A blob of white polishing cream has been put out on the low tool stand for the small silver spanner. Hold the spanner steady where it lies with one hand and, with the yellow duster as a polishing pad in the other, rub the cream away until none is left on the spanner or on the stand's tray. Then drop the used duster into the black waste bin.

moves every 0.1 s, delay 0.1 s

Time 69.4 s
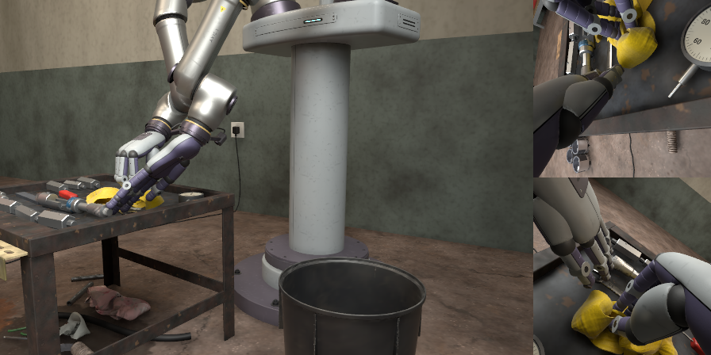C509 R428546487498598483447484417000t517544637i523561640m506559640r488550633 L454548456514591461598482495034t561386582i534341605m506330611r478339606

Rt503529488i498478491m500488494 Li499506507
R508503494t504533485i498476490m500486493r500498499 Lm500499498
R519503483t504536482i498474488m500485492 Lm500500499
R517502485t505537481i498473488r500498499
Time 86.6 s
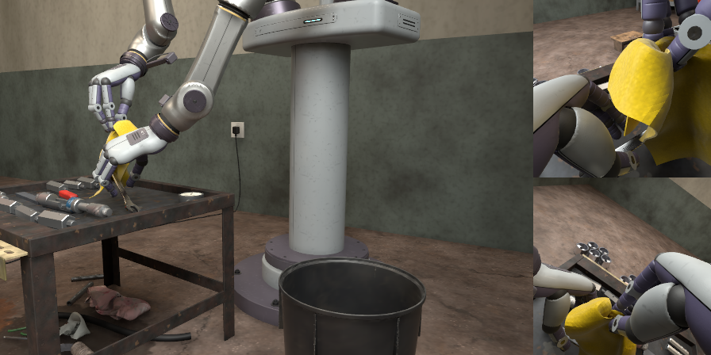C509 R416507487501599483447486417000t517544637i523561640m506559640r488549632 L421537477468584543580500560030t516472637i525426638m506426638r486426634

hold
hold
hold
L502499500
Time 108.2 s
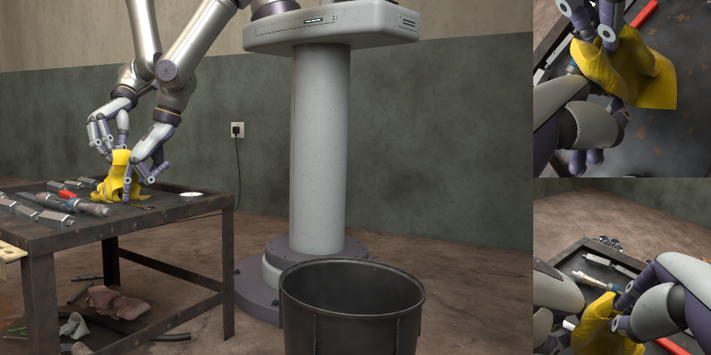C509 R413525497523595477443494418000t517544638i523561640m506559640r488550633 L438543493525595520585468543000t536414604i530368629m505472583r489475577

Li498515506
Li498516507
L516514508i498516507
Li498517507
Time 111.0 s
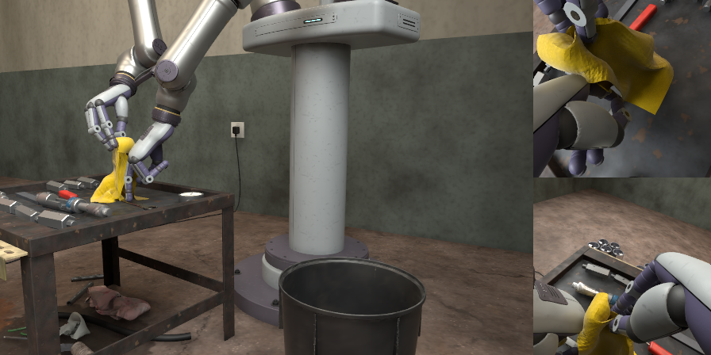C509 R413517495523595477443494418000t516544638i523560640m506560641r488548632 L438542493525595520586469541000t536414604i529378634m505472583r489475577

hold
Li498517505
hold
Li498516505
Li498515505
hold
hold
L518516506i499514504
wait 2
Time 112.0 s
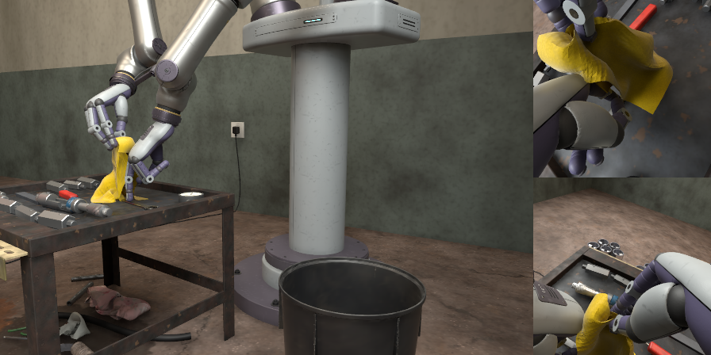C509 R413517495523595477443494418000t516544638i523560640m505560641r488548632 L438542493525595520586469541000t536414604i529378634m505472583r489475577

Li499513504
hold
Li499512504
hold
Li499511504
hold
hold
Li499511504
Li499510503
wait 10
Li499510504
hold
hold
Li499509504
hold
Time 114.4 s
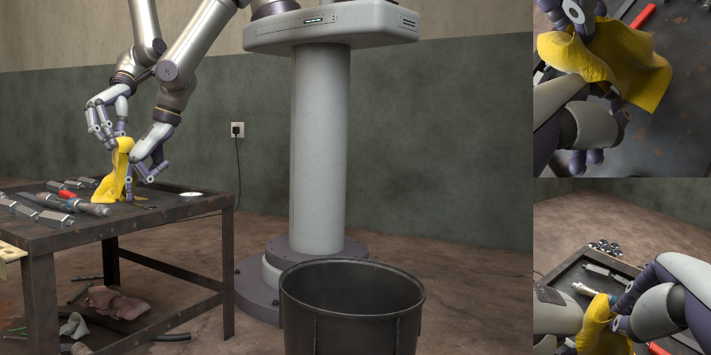C509 R413517495523595477443494418000t516544638i523560640m505560641r488548632 L438542493525595520586469541000t536414604i529377633m505472583r489475577

hold
R500497501494498504500 Li499510503
R500498502489497507500 L517516506
R501499503487497509500
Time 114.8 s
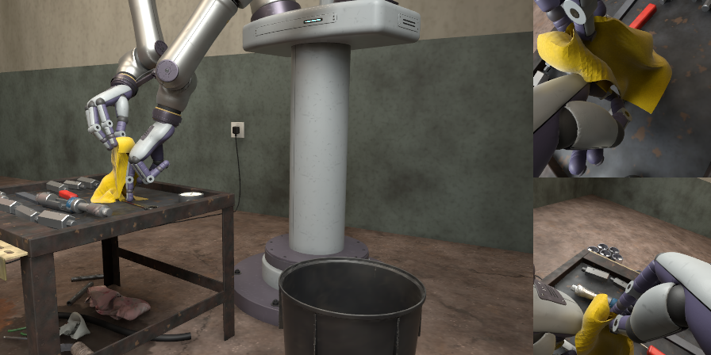C509 R413517495519594470446484417000t516544638i523560639m505560641r488548632 L438542493525595520586469541000t536414604i529377633m505472583r489475577

R501499503486497509500 Li499508503
R501499503486497509500
R500498503486497509500 Li499507503
R501498503486497509500
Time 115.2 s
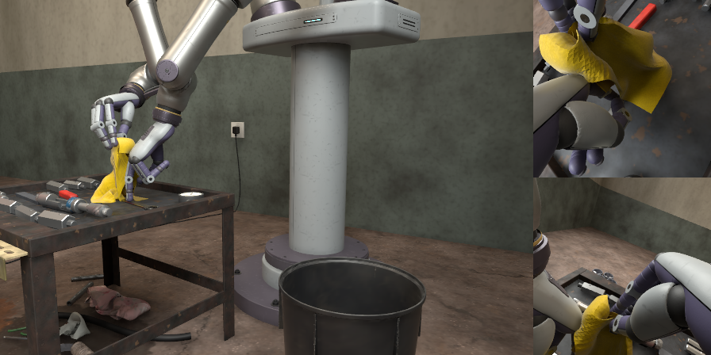C509 R414517495508588453453462420000t516544638i523560639m506560641r488548632 L438542493525595520585469541000t536414604i529377633m505472583r489475577

R500498502486497509500
R500498502486497510500
R500498503486497510500
R500497502485497509500i498473488 L517516506
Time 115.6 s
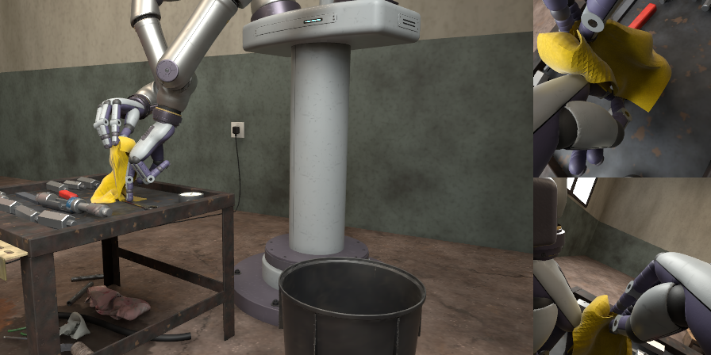C509 R414517496499578437464441428000t516544638i523560639m505560641r488548632 L438542493525595520585469541000t536414604i529376633m506472583r489475577

R500497502485496509500 Li499507502
R500497502486497509500
R500497502487497509500
R500497501491498506500t505541480m500482490 L517516506
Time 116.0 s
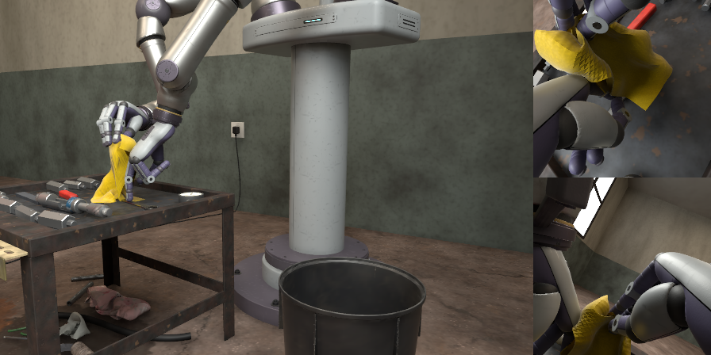C509 R414517496493564423477424439000t517543638i523559639m506560641r488548632 L438542493525595520585469541000t536414604i529376632m505472583r489475577

Li499509503
Li499509504
R499497501i498474488 L517516506
hold
Li499508503
hold
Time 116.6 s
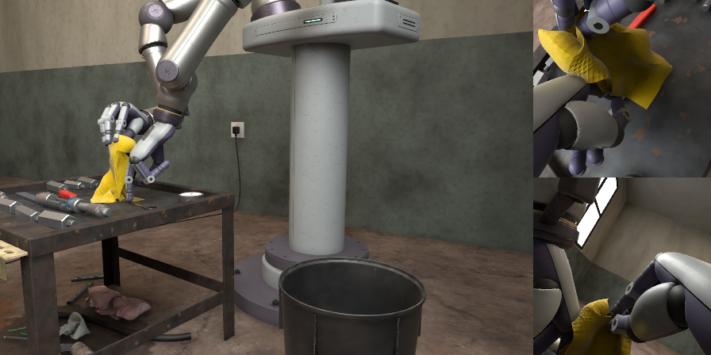C509 R414517496493561421478422441000t517543638i523558639m506560641r488548631 L438542493525595520585469542000t536414604i529376633m505472583r489475577

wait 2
R496498494
R491498488
R485499488
R481500493
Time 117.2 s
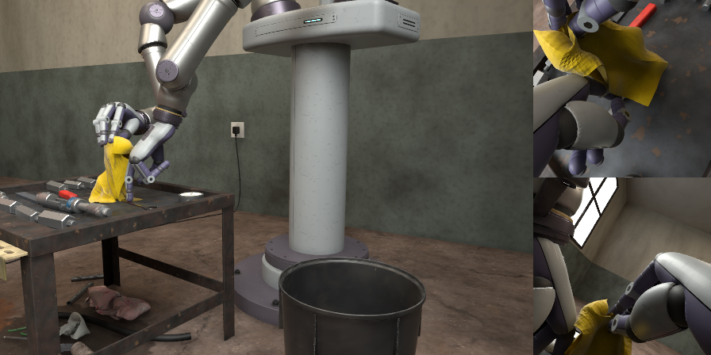C509 R410517492493561421478422441000t518543638i523558639m506559641r488548631 L438542493525595520585469542000t536414604i529376633m506472583r489475577

R484501506
R489501520
R500497526
R512495523
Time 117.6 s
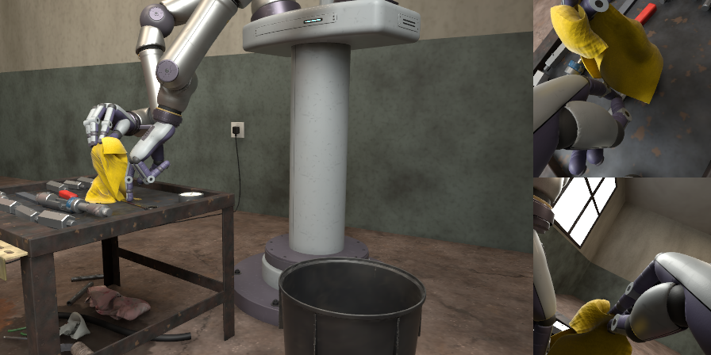C509 R406517498493561421478422441000t518543638i523558639m506559641r488548631 L438542493525595520585469542000t536414604i529376633m506472583r489475577

R520494512
R523494500
R514494487
R501496478 Li499507504
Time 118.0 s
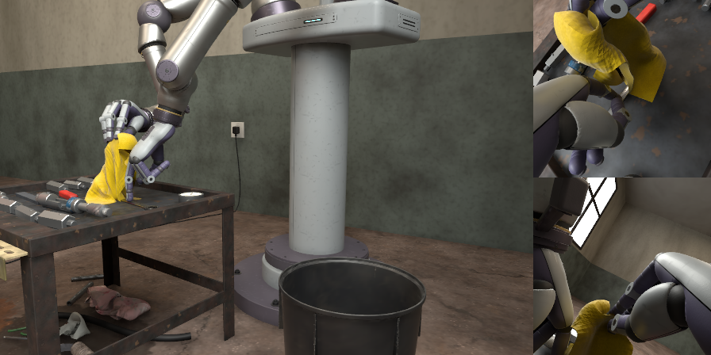C509 R414515498492561421478422442000t518543638i523558639m506559641r488548631 L438542493525595520585469542000t536414604i529376633m506472583r489475577

R488499478
R480500484
R479500499 Li499513505
R484500513 Li499507502
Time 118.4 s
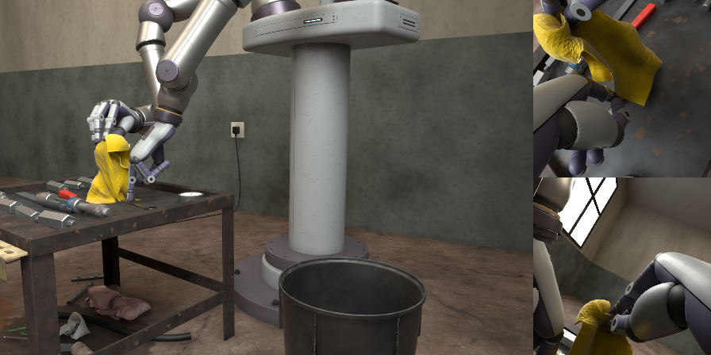C509 R407516492493561421478422441000t518542638i523558639m506558641r488548631 L438542493525595520585469542000t536414604i529376634m505472583r489475577

R497496519
R512493516
R517492504
R515493492i498474488
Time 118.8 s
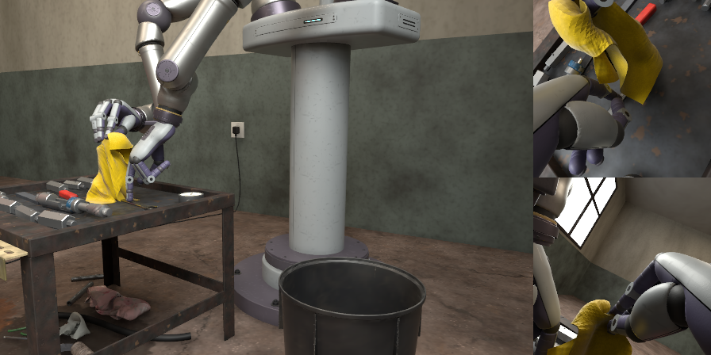C509 R410514498493561421478422441000t518542638i523558639m505558641r488548631 L438542493525595520585469541000t536414604i529376633m505472583r489475577

R510495492
R504496497
hold
Li499507502
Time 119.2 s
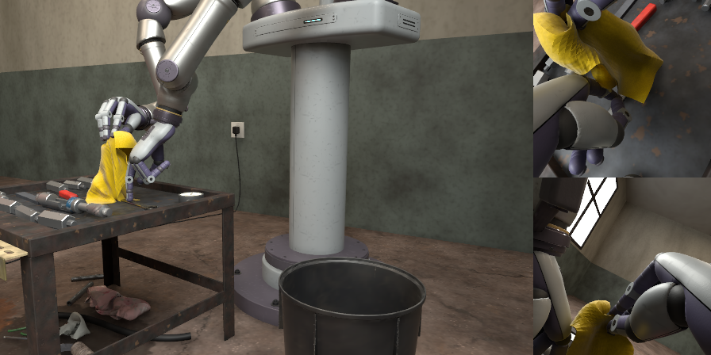C509 R413514495492561421478422441000t518541639i523557639m505557640r488548631 L438542493525595520585469542000t536414604i529376633m505472583r489475577

R500497501
hold
L517516506
Rt504543479 Li500506503
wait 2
Li499508504
hold
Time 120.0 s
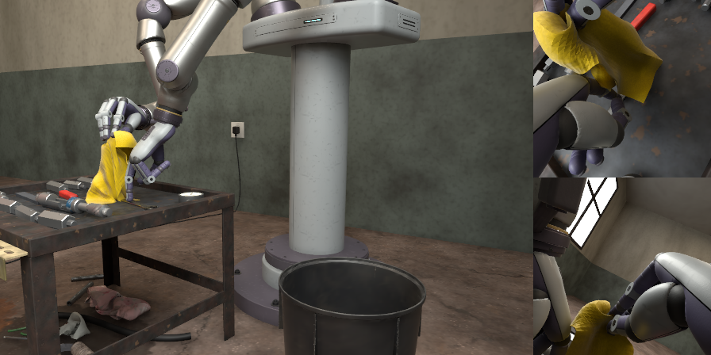C509 R413514495492561421478422441000t518541639i523557639m505557640r488548631 L438542494525595520585469542000t536414604i529375632m506472583r489475577

L517517506
hold
Li500506502
hold
hold
